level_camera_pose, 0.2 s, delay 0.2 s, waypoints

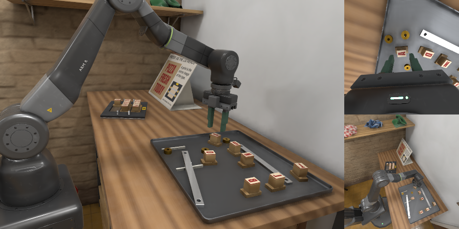R 171 290 794, 0 100 0, 71 0 -70, 43. Base. Camera 365, 1 31 95, 100 -5 0
R543573448500600500571500430043 B500500500

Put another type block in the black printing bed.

R543581448500600500572500430043
